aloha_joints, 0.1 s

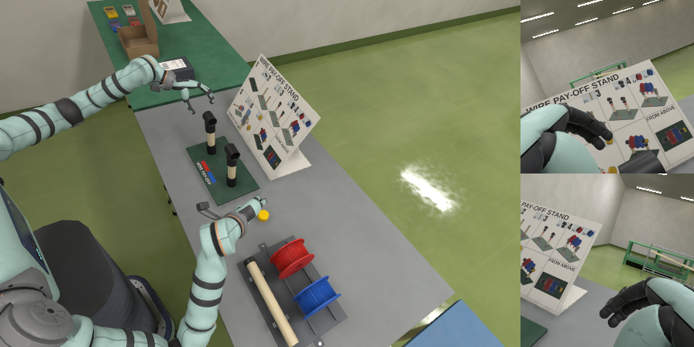R joints 32 33 0 121 60 -93 77, 551 -209 168, 34 47 -82, 94 -22 26, 46, tips 13 10 105, 18 68 106, 3 68 105. L joints 60 44 -19 82 88 -67 39, 662 167 222, 16 -54 -82, -93 20 -32, 58, tips 13 -4 104, 18 -75 105, 3 -74 105. Torso joints 238. Base. Camera 260 -496 833, 47 41 -78, 74 -66 9
[1.047, 0.775, -0.337, 1.437, 1.534, -1.174, 0.689, 0.72, 0.013, -0.004, 0.104, 0.018, -0.075, 0.105, 0.003, -0.074, 0.105, 0.563, 0.576, -0.006, 2.112, 1.053, -1.624, 1.350, 0.57, 0.013, 0.010, 0.105, 0.018, 0.068, 0.106, 0.003, 0.068, 0.105, 0.238, 0.000, 0.000, 0.000]

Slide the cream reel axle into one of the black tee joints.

[1.047, 0.775, -0.337, 1.436, 1.533, -1.174, 0.689, 0.72, 0.013, -0.004, 0.104, 0.018, -0.074, 0.105, 0.004, -0.075, 0.106, 0.418, 0.637, 0.089, 2.159, 1.091, -1.524, 1.233, 0.54, 0.013, 0.010, 0.105, 0.018, 0.068, 0.105, 0.003, 0.068, 0.105, 0.238, 0.000, 0.000, 0.000]
